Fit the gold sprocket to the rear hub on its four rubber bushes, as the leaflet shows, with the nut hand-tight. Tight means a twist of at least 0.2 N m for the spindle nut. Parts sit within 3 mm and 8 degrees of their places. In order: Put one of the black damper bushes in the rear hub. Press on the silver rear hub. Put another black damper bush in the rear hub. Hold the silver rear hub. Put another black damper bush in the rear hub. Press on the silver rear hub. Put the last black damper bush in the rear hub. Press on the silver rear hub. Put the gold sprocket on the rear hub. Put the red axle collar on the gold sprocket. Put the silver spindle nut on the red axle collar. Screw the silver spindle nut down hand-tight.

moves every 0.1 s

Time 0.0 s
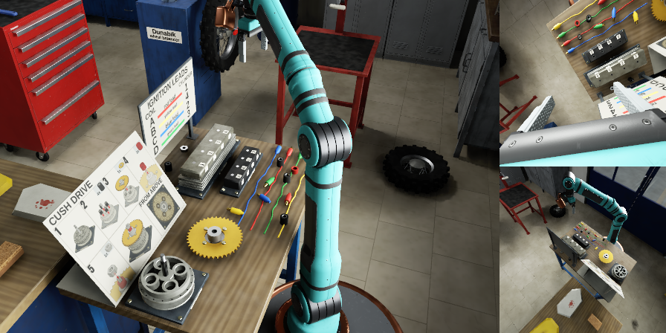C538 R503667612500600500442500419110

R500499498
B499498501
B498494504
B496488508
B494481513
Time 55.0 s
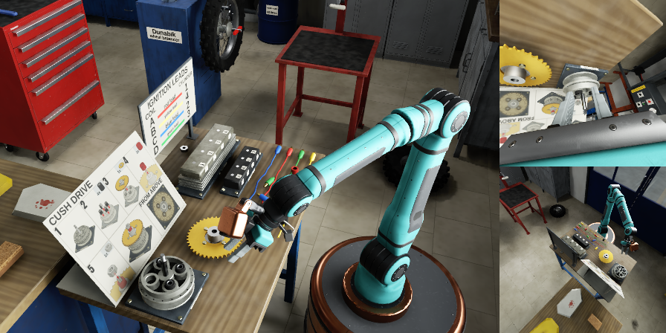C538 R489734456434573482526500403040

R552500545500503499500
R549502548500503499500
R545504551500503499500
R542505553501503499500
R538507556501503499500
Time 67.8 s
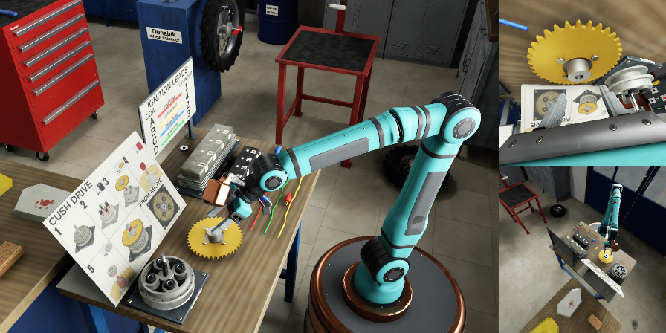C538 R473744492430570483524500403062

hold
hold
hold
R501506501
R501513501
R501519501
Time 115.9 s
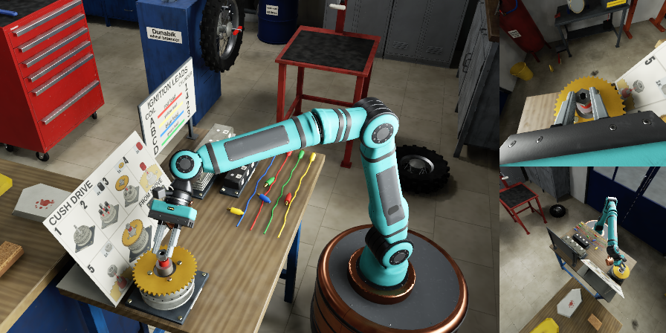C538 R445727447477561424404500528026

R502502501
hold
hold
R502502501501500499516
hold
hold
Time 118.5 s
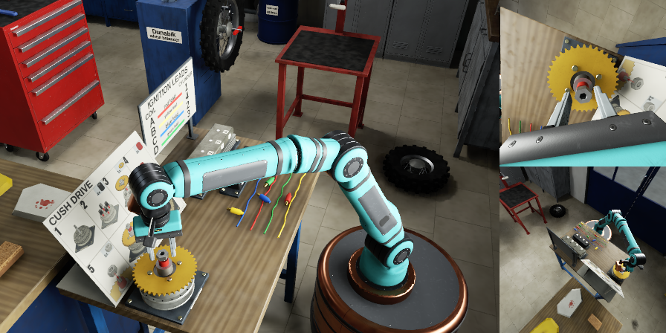C538 R446729449500600500405500468042

R501499501500434500500
R501499501499434500500
R501499501499434500500
R501499501499434500500
R501499501500434500500
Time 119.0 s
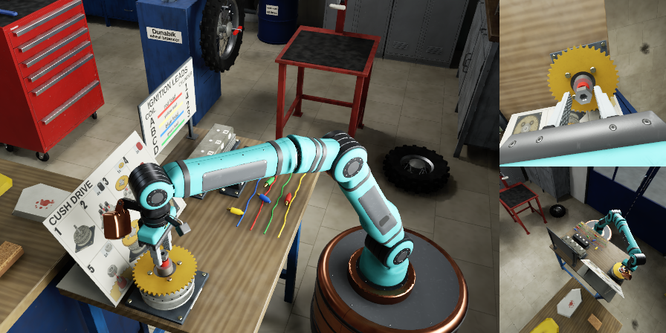C538 R446729449500600500477500403042

R501498500500434500500
R501498500500434500500
R500499501499434500500
R501499501499434500500
R501499501499434500500
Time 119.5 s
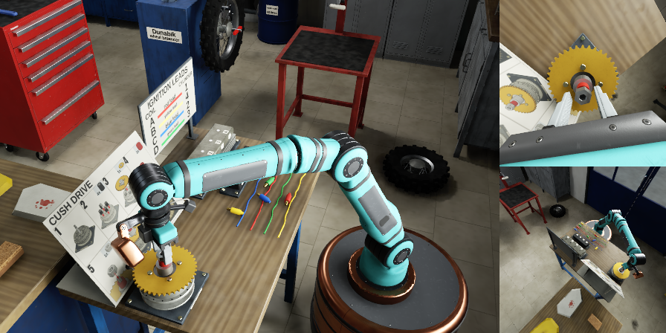C538 R446729449500600500569500428042

R501498501500434500500
R500498501500434500500
R500498501500434500500
R501499501500434500500
R501499501500434499500
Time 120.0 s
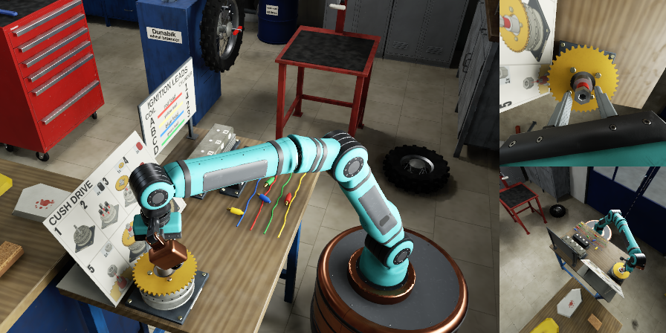C538 R446729449500600500598500520042

R501499501500434499500
R500498501500434499500
R501499501500434500500
R501498501500434500500
R501499501500434500500
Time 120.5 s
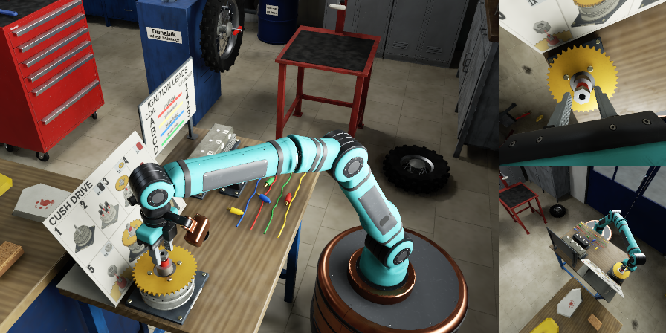C538 R446729449500600500536500593042

R501498500500434500500
R501499500500446500500
R501499500500467500500
R501499501
hold
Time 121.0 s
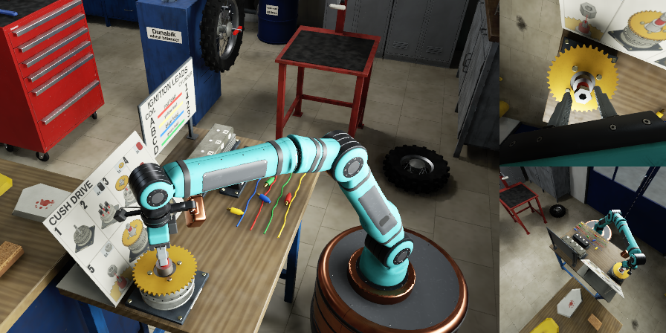C538 R446729449500600500477500597042

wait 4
R500498501
hold
hold
hold
R501499501500500500460
R501499501500500500460
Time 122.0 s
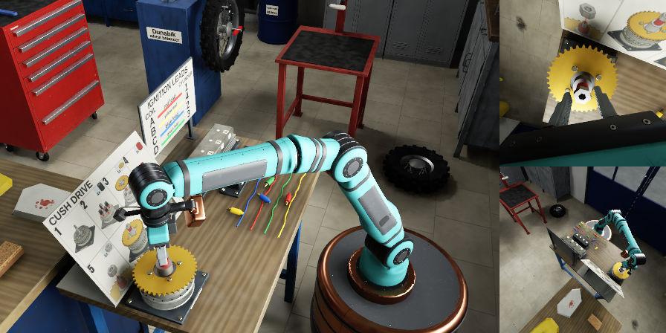C538 R446729449500600500478500597042

R501499501500500500460
R501499502500500500473
R501499502500504500500
R501499502500523500500
R501499502500545500500
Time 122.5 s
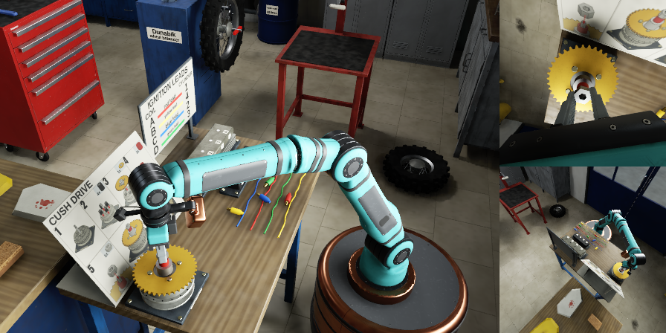C538 R446729449500600500480500598026

R501499502500561500500
R501499502500567500500
R501499502500568500500
R501499502500569500500
R501499502500569500500
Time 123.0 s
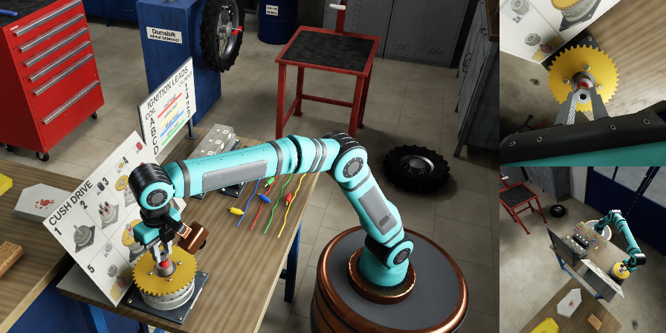C538 R446729449500600500573500569026

R501499502500569500500
R501499502500569500500
R501499502500569500500
R501499502500568500500
R501499502500568500500
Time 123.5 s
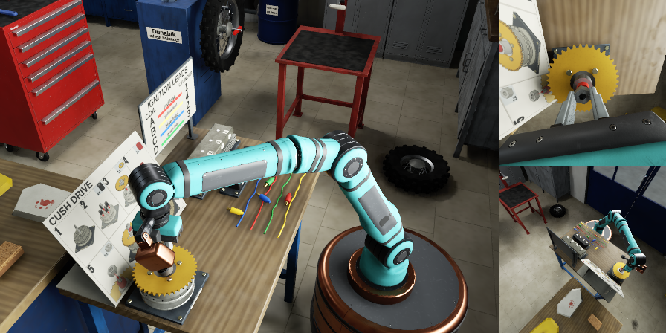C538 R445729449500600500596500472026

R501499502500568500500
R501499502500569500500
R501499502500569500500
R501499502500569500500
R502499502500569500500
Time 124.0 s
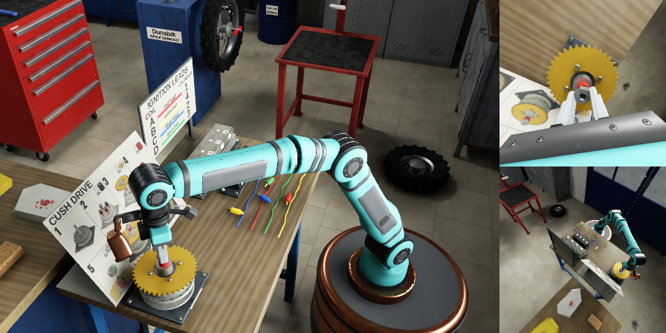C538 R445730449500600500526500403026

R502499502500569500500
R502499502500569500500
R502499502500568500500
R501499502500568500500
R501499502500568500500
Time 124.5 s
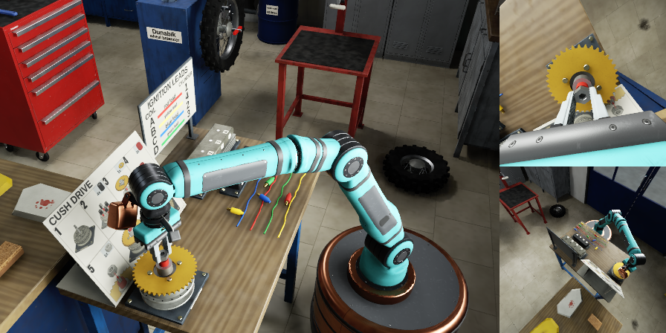C538 R445730449500600500430500428026

R501499502500569500500
R501499502500569500500
R501499502500569500500
R501499502500569500500
R501499502500569500500
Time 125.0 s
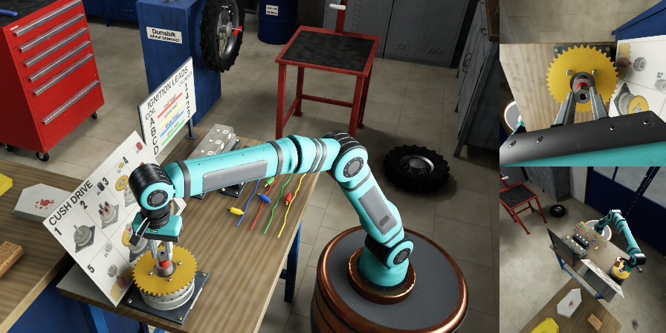C538 R446730449500600500403500523026

R501499502500565500500
R501499502500545500500
R501499502500523500500
hold
hold
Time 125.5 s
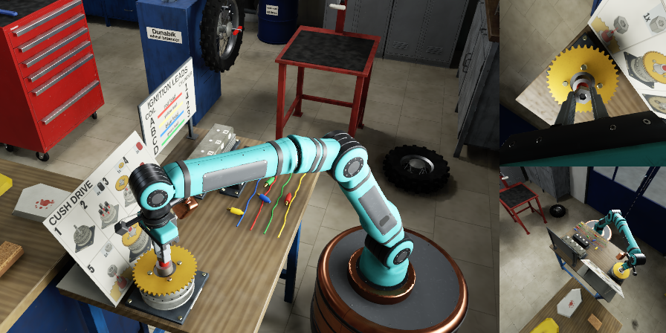C538 R446730449500600500433500574026

hold
R501499502500501500512
hold
hold
R501498501
